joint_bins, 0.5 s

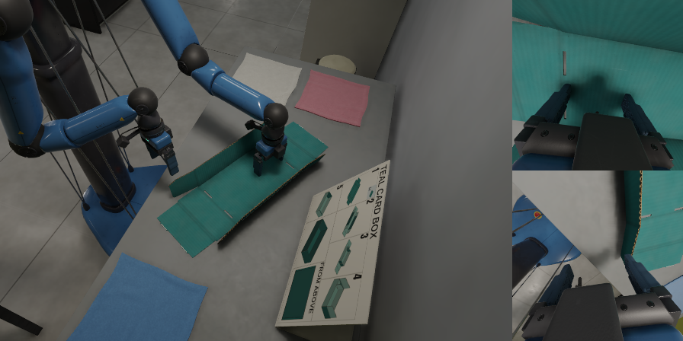R joints -32 -21 134 -8 -108 -35, 289 -119 86, 14 -7 -99, 88 -44 16, 94. L joints -18 30 61 0 -90 -10, 581 51 15, 1 0 -100, -47 -88 0, 94. Torso joints 704. Base. Camera 721 -658 934, -15 58 -80, 94 33 6

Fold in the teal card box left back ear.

124 117 113 129 153 135 255 128 128 128 128 128 128 255 128 128 128 128
